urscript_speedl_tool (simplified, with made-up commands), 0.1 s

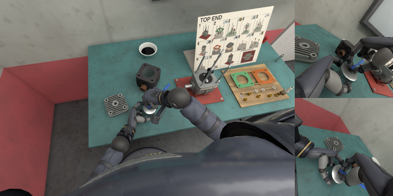R 13 609 265, 0 100 0, -77 0 63, 6, tips 15 37 124, 23 58 125, 6 58 125, -10 43 56, -22 42 51. L 10 656 265, 85 33 42, 44 0 -90, 55, tips 15 -10 124, 24 -80 126, 6 -81 125, -10 -43 56, -22 -42 51. Base. Head -16 63. Camera 687, 0 89 45, 100 0 0

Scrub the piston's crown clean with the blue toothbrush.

right: speedl(in_tool([-0.001, 0.000, 0.015, 0.00, 0.00, 0.00]), a=5)
right: rq_move(255)
right: set_thumb([0.000, 0.000, 0.000])
right: set_index([0.000, 0.000, 0.000])
right: set_middle([0.000, 0.000, 0.000])
right: set_ring([0.000, 0.000, 0.000])
right: set_little([0.000, 0.000, 0.000])
left: speedl(in_tool([0.000, 0.000, 0.000, 0.00, 0.00, 0.00]), a=5)
left: rq_move(147)
left: set_thumb([0.000, 0.000, 0.000])
left: set_index([0.000, 0.000, 0.000])
left: set_middle([0.000, 0.000, 0.000])
left: set_ring([0.000, 0.000, 0.000])
left: set_little([0.000, 0.000, 0.000])
set_base([0.000, 0.000, 0.00])
set_head([0.00, 0.00])
